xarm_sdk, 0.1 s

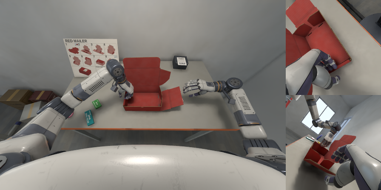R 462 -287 916, 7 65 -76, 7 76 65, 52, tips 15 13 125, 21 80 126, 4 80 125, -12 81 122, -28 83 109. L 463 127 877, -2 45 -89, 0 89 45, 21, tips 15 -27 125, 21 -61 123, 5 -65 123, -12 -67 121, -28 -69 109. Base. Head 0 56. Camera 114 -2 1406, 56 0 -83, 0 -100 0
right.set_servo_cartesian([461.8, -287.1, 916.2, 139.4, 0.5, 174.2])
right.set_gripper_position(463)
right.move_thumb(15.2, 12.9, 124.5)
right.move_index(21.4, 80.5, 125.6)
right.move_middle(3.9, 80.0, 125.3)
right.move_ring(-12.0, 80.6, 121.7)
right.move_little(-28.0, 82.7, 108.8)
left.set_servo_cartesian([462.5, 126.7, 876.8, 153.3, -1.2, -179.7])
left.set_gripper_position(183)
left.move_thumb(14.6, -27.5, 124.6)
left.move_index(20.7, -61.1, 123.4)
left.move_middle(4.5, -65.2, 122.7)
left.move_ring(-12.3, -66.7, 121.3)
left.move_little(-27.6, -68.8, 109.1)
base.move(0.0, 0.0, 0.0)
head.move(0.0, 55.9)

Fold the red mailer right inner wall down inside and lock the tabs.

right.set_servo_cartesian([461.8, -287.3, 914.5, 139.4, 0.5, 174.2])
right.set_gripper_position(465)
right.move_thumb(15.1, 13.0, 124.5)
right.move_index(21.6, 80.2, 125.4)
right.move_middle(3.7, 79.8, 125.4)
right.move_ring(-12.0, 80.7, 121.7)
right.move_little(-28.0, 82.7, 108.7)
left.set_servo_cartesian([462.4, 134.5, 853.4, 152.1, -2.8, -179.4])
left.set_gripper_position(474)
left.move_thumb(15.1, -27.1, 124.9)
left.move_index(23.4, -97.8, 125.4)
left.move_middle(2.5, -93.0, 129.7)
left.move_little(-27.7, -68.4, 109.2)
base.move(0.0, 0.1, 0.0)
head.move(-0.1, 55.9)
